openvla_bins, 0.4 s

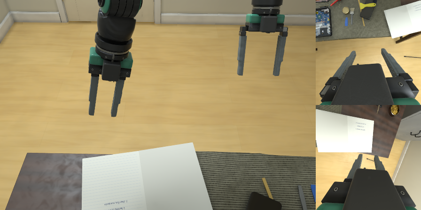R -120 11 635, -23 81 55, -96 -8 -28, 36. L 257 -88 740, -1 95 32, -100 -1 2, 80. Camera 687, 0 -68 -74

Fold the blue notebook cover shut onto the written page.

199 118 112 84 110 111 116 128 128 128 128 128 128 255
